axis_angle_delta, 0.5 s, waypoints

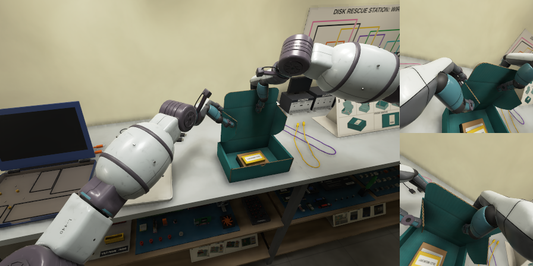R 864 -26 220, 2 0 -100, 100 0 2, 0, tips 19 47 152, 26 63 153, 7 64 153. L 855 99 190, 1 -82 -57, -100 -1 0, 49, tips 21 -22 153, 30 -91 154, 6 -91 154. Base. Camera 249 325 586, 80 -16 -58, -21 -98 -2

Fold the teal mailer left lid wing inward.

right position: 0.2 0.0 -2.2; rotation: -0.23 0.97 -0.01 0.8; thumb: 0.6 3.0 -1.3; index: 0.3 -1.8 -0.8; middle: 0.0 -1.0 -0.4
left position: 1.3 -1.5 -0.2; rotation: -0.22 0.46 -0.86 0.4; gripper: 4.7; thumb: 0.2 -0.3 0.0; index: 0.0 0.0 0.0; middle: 0.0 0.0 0.0
base: 0.0 0.0 0.0
